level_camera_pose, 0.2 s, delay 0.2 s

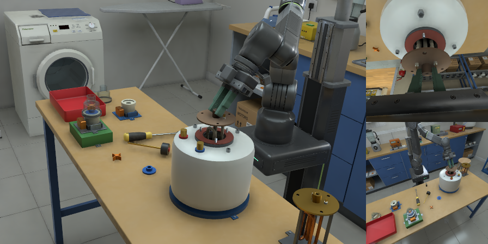R 112 427 1022, -50 81 -30, 51 0 -86, 20. Camera 698, 2 42 91, 100 -5 0
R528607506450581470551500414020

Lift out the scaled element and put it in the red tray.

R527583507449581471552503415000
